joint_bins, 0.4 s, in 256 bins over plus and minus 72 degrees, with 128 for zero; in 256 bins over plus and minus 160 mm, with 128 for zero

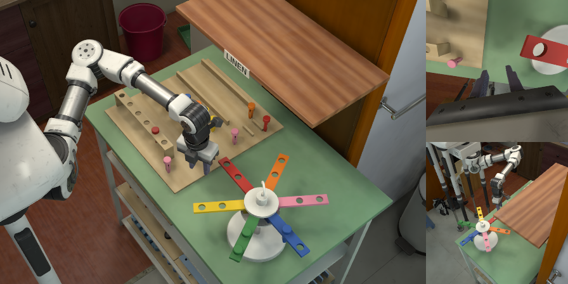R joints -47 106 84 124 77 85 79, 627 -116 153, 6 0 -100, 40 -92 2, 38. Torso joints 632. Camera 84 -879 1411, 39 50 -77, 80 -60 1

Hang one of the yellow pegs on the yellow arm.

111 123 137 119 136 124 129 88 128
